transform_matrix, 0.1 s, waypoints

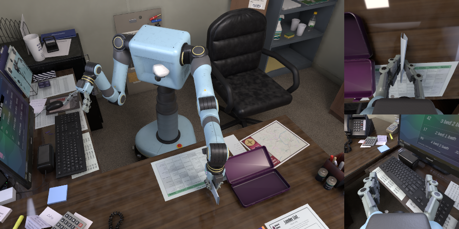R 564 -240 165, 87 0 -50, 0 -100 1, 104. L 653 518 49, 0 -1 -100, 63 -78 0, 3. Camera 1236 616 999, -67 -31 -68, -40 92 -2
right matrix: 0.496 0.001 0.868 0.564 0.005 -1.000 -0.002 -0.240 0.868 0.006 -0.496 0.165; gripper: 0.104
left matrix: 0.780 0.626 -0.003 0.653 0.626 -0.780 -0.006 0.518 -0.006 0.003 -1.000 0.049; gripper: 0.003

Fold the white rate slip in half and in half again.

right matrix: 0.492 0.000 0.870 0.564 0.005 -1.000 -0.003 -0.239 0.870 0.006 -0.492 0.165
left matrix: 0.778 0.628 -0.001 0.653 0.628 -0.778 -0.001 0.518 -0.001 0.000 -1.000 0.059; gripper: 0.005
